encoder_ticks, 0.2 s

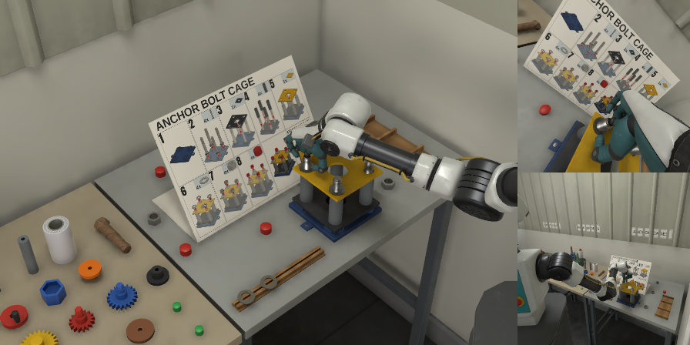R joints 24 36 69 18 -61 22, 525 -561 142, 1 -2 -100, 85 -52 2, 29, tips 16 15 107, 16 78 108, 6 42 73, -10 42 63, -22 39 59. Torso joints 456. Base. Camera 261 690 1237, 22 -72 -66, -96 -27 -2
2320,2453,2831,2255,1359,2301,29,16,15,107,16,78,108,6,42,73,-10,42,63,-22,39,59,456,0,0,2048

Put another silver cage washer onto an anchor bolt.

2317,2463,2871,2261,1319,2312,31,15,16,108,16,78,108,6,46,80,-10,42,65,-21,39,59,456,0,0,2048
